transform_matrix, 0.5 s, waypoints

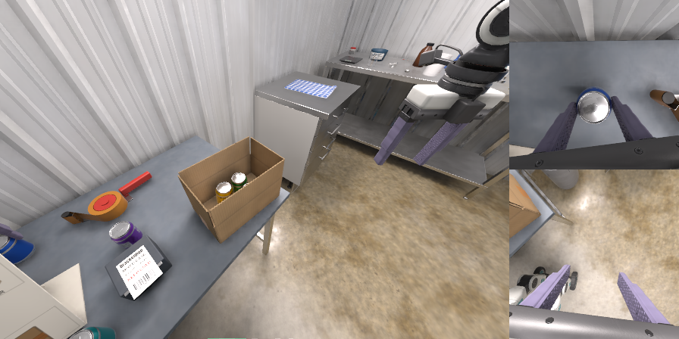R 461 -359 1083, 0 0 -100, 0 -100 0, 90. L 341 762 841, 8 13 -99, 84 -54 0, 65. Base. Head 0 46. Camera 151 0 1363, 70 0 -72, 0 -100 0
right matrix: 1.000 0.001 0.000 0.461 0.001 -1.000 0.003 -0.359 0.000 -0.003 -1.000 1.083; gripper: 0.090
left matrix: 0.530 0.844 0.082 0.341 0.834 -0.536 0.132 0.762 0.156 -0.002 -0.988 0.841; gripper: 0.065
base: 0.000 0.000 0.000
head: -0.001 0.798

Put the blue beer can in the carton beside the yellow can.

left matrix: 0.529 0.844 0.088 0.341 0.834 -0.537 0.131 0.761 0.158 0.004 -0.987 0.940; gripper: 0.055
